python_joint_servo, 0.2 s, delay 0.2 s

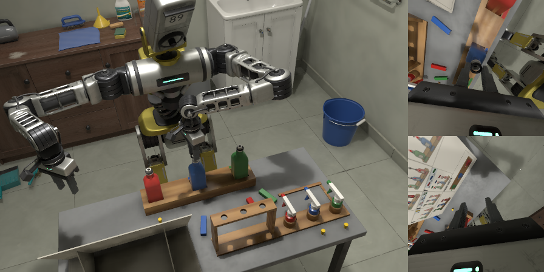R joints 91 82 -75 107 -85 104 -114, 370 -410 281, 0 1 -100, -65 -76 -1, 42. L joints 100 17 -97 120 96 -82 22, 297 7 210, 0 -1 -100, -98 -18 0, 26. Torso joints 416. Base. Camera 1184 -170 1101, -72 18 -67, 29 95 -6
right.servo_j([1.583, 1.434, -1.316, 1.873, -1.483, 1.819, -1.989])
right.gripper.move(0.042)
left.servo_j([1.738, 0.303, -1.687, 2.102, 1.671, -1.429, 0.393])
left.gripper.move(0.026)
torso.move(0.416)
base.move(0.000, 0.000, 0.000)

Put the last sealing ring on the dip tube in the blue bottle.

right.servo_j([1.583, 1.433, -1.316, 1.872, -1.484, 1.819, -1.989])
left.servo_j([1.709, 0.315, -1.719, 2.114, 1.625, -1.408, 0.395])
left.gripper.move(0.024)
